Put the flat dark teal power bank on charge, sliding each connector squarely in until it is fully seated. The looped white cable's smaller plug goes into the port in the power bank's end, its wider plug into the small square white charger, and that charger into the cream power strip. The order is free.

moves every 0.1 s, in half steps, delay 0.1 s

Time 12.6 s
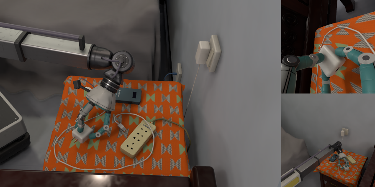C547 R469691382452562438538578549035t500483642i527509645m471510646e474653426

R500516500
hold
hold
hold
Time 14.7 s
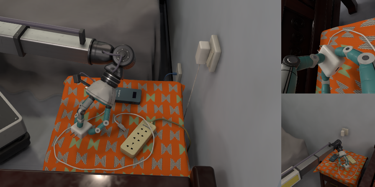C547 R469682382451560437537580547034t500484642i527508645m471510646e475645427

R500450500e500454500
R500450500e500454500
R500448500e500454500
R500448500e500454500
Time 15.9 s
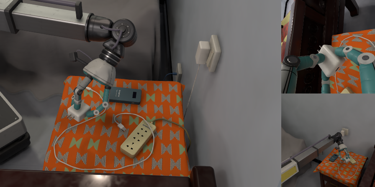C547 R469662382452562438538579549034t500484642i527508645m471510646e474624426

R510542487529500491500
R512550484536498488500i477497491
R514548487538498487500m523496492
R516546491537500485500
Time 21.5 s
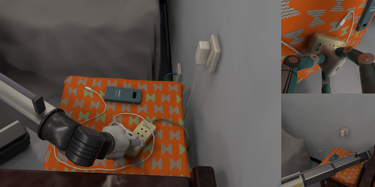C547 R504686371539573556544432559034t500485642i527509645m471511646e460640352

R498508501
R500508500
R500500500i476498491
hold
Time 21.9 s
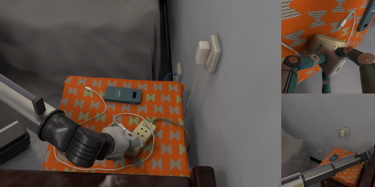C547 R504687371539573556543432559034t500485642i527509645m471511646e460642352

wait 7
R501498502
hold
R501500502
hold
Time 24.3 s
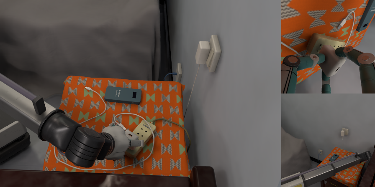C547 R504686371539573556543432559034t500485642i527508645m471510646e460641352

Rm522495492
R499500498i478496492
hold
hold
hold
Ri478497492
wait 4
Rm522496492
hold
hold
hold
R501500502
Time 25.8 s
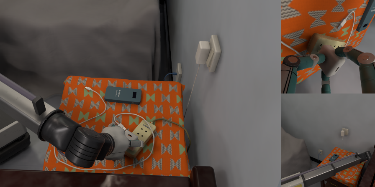C547 R504686371539573556543432559034t500485642i527508645m471510645e460641352

hold
R501500502
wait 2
Ri477498492
hold
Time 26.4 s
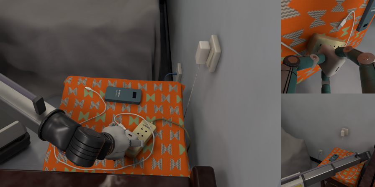C547 R504686371539573556544432559034t500485642i527508645m471510645e460641352

Rm523496492
hold
hold
hold
R500498500
hold
hold
Rm523497492
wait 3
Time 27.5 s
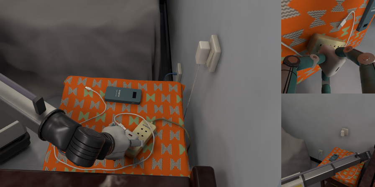C547 R504686371539573556543432559034t500485641i527509645m471510646e460641352

R500496500
R500494500
hold
hold
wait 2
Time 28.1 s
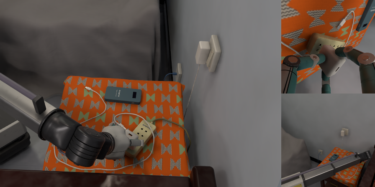C547 R504686371539573556544432559034t500485641i527509645m471510646e460641352

R500502500
R500504500
R500506500
R500506500
hold
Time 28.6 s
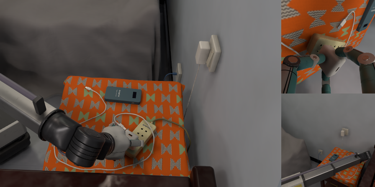C547 R504687371539573556544432559034t500485641i527509645m471510646e460641352

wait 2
Ri476498491
R499502498m523497492
R499504498
R500506500
R500508500
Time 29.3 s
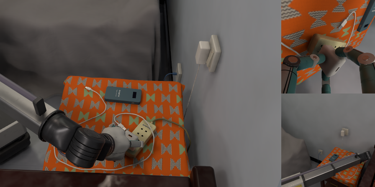C547 R504687371539573556544432559034t500485641i527509645m471510646e460642352

R500510500
R500510500
R500510500i477496491
R500510500
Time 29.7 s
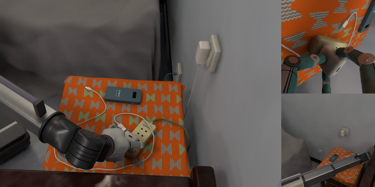C547 R504689371540573556543432559033t500486641i527510645m471512646e460644352

R502510499
R502510499
R502510499i479492492m522491492
R500510500
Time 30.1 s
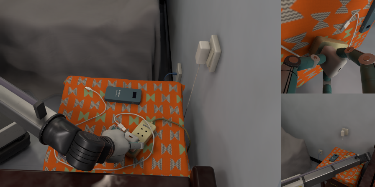C547 R504690371540573556543431559034t500486641i527512646m471514646e460645352

R502502499500500500500
R502500499
hold
hold
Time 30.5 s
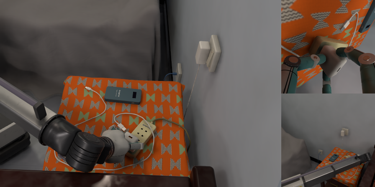C547 R504690371540572556543431558034t500486641i527510645m471512646e460646351

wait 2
Rt500505497i471490487m528489487
Rt500507496i470489485m529488486
Rm530488486
Ri470489485
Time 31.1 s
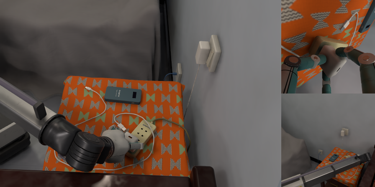C547 R504690371540572556543431558032t500487640i527509645m471511645e460646351

Rt500505498
hold
Ri469490485
hold
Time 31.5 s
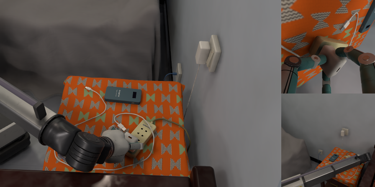C547 R504690371540572556543431558032t500488640i527509645m472511645e460646351

R502506499
R502510499
R502512499t500504498m531489485
R503512501t500504498i470488486m530487486
R501510502
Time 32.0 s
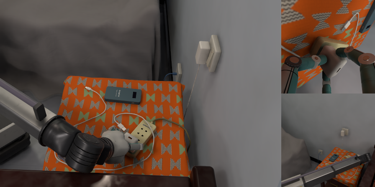C547 R504691371540572556543431558031t500489640i527510645m471512645e460647351

Ri470491485m529489486
Ri469492485
Rt500502499i470491485
hold
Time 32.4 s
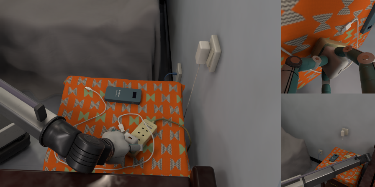C547 R504692371540572556543431558029t500491639i527507645m472510645e460647351

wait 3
R500500500
hold
Rm530490486
hold
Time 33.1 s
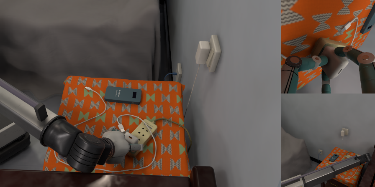C547 R505692371540572556543431558029t500490639i527507645m472510645e460647352

Ri476491489m524490489
Rt500501500i490497497m510497497
Rt500499500i500501500m500500501
Ri500501500m500501500
Rt500498500i501500500m500500499
Rm500500499
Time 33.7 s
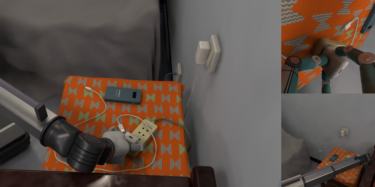C547 R505692371540572556543431558033t500490639i529508645m469511646e460647352

Rt500497501i502501500m499500500
R500500500t500489503i504505500m496504500
Rt500480506i507510501m492509501
Rt500479506i505509501m493509501
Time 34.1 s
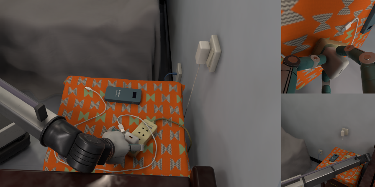C547 R504692371540573556543431558038t500485640i531509646m468512646e460647352

Rt500485504i502506501m497506501
Rt500491502i499503500m501502500
Rm503500500
Rm503499500
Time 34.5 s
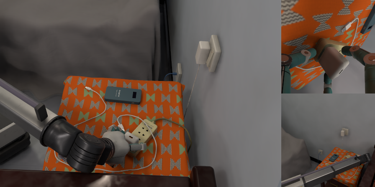C547 R505692371540573556543431558063t500464646i535518647m463521647e460647352

Rm503499500
Rt500499500
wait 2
R500492500e499492498
R500478500e499480498
R500464500e499464498
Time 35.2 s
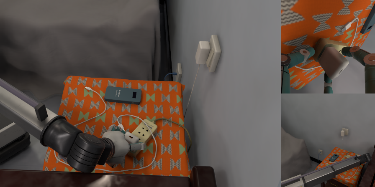C547 R505692371540573556543431558062t500461646i534519646m466520647e460647352

R499450498e498458496
R500440500e495454494
R500442500e498454495
R500446500e499454498
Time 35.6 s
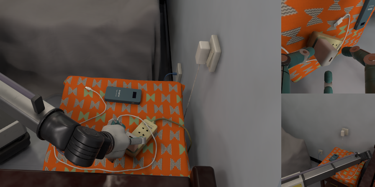C547 R505682371540572557542430558062t500461646i534519646m466520647e459638351

R500446500e499454498
R500446500e499454498
R500446500e499454498
R500450500e500454500
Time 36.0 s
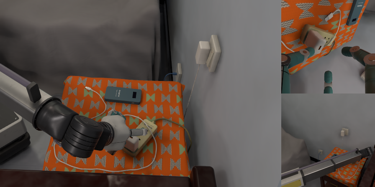C547 R505672371541571557542430557062t500461646i534519646m466520647e459628351

R500460500e504454505
R500476500e502472504
hold
hold
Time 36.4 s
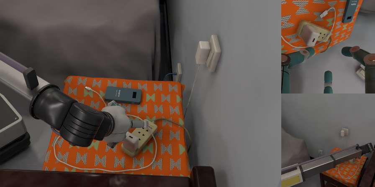C547 R505664371540573556543431559062t500461646i534519646m466520647e460619352

hold
R500500500
hold
R500496500
R500484500e500486500
